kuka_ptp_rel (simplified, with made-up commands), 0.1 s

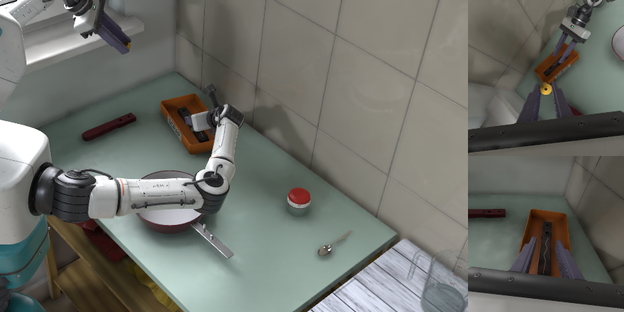R joints 65 56 -64 67 -69 46 -46, 687 -330 831, 62 51 -59, 64 -77 0, 44. L joints 101 -9 -54 35 -104 80 139, 648 -123 1066, 35 -52 -78, -94 -19 -29, 25. Torso joints 240. Base. Camera -901 -753 2093, 75 14 -65, 24 -97 7

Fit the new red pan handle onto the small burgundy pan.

R: PTP_REL {A1 2.18, A2 1.68, A3 -2.48, A4 5.62, A5 -6.14, A6 -2.50, A7 10.46}
R: GRIP(51.9)
L: GRIP(0.0)
